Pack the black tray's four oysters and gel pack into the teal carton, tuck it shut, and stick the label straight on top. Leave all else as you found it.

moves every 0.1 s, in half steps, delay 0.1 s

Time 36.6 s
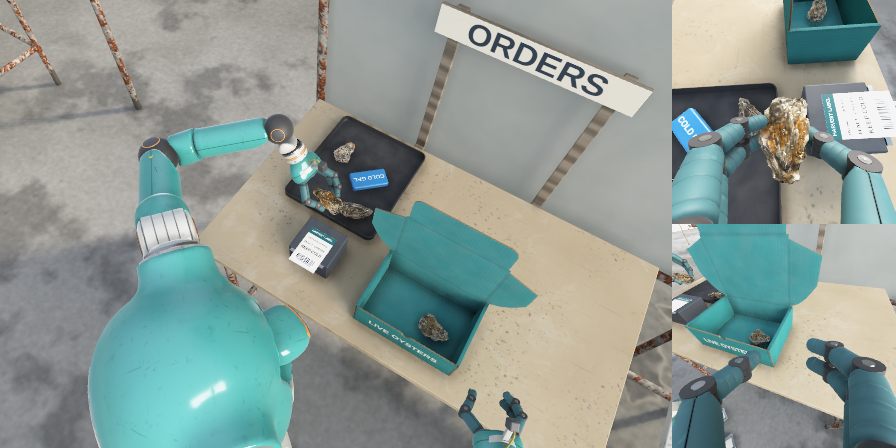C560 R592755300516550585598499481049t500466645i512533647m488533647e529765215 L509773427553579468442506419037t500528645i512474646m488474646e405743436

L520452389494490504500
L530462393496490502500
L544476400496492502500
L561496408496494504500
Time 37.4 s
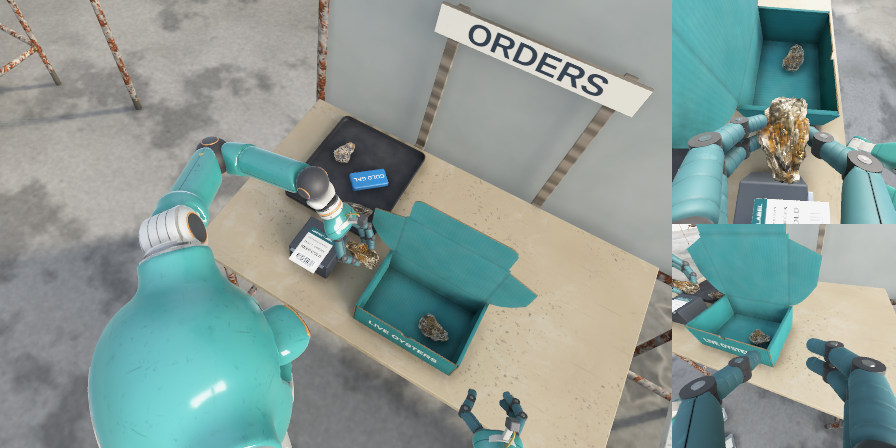C560 R592755300516550585598499481049t500466645i512533647m488533647e529765215 L532768385552580470450499413037t500528645i512474646m488474646e438745439

L589528421498498504500
L585534427
L577542433500498502500
L558556450
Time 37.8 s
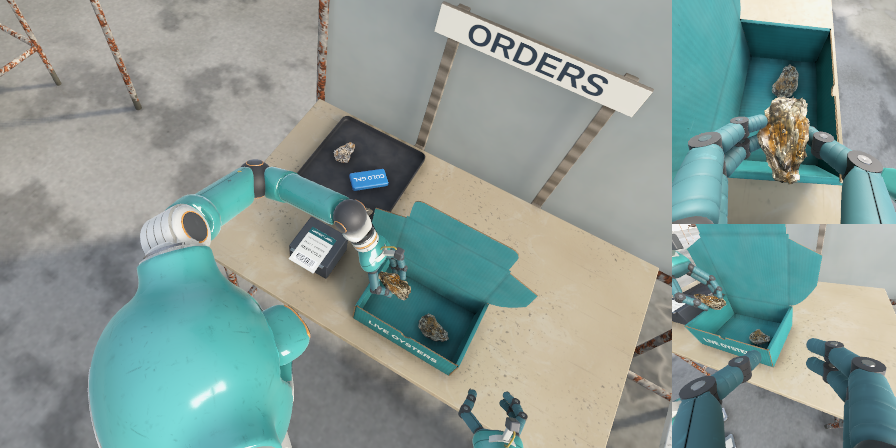C560 R592755299516550585598499481049t500466645i512533647m488533647e529765215 L551775369550581470451497413037t500528645i512474646m488474646e463753429

L539570469
L521582485498498500500
L512584492
L506572498
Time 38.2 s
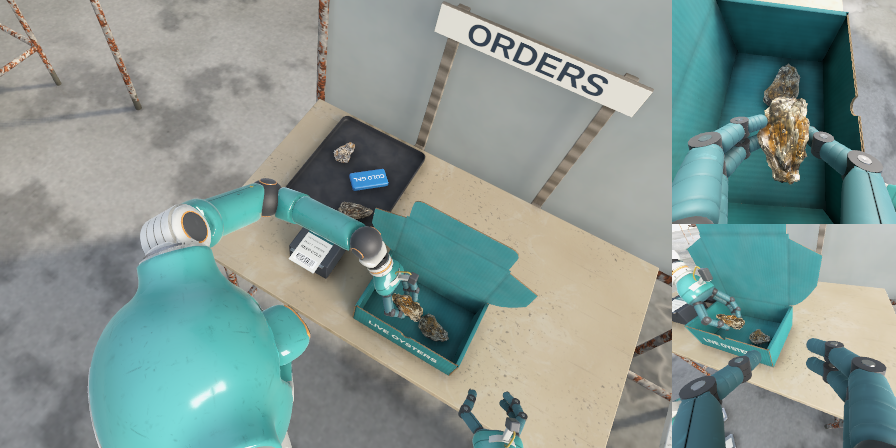C560 R592755299516550585598499481049t500466645i512533647m488533647e529765215 L559791362550581470452496412037t500528645i512474646m488474646e470760420

L504556498t500489497i500508498m500510498
L502534500t500496499i500503499m500503499
L500516500t500501500i500499500m500499500
Lt500502500i500498500m500498500
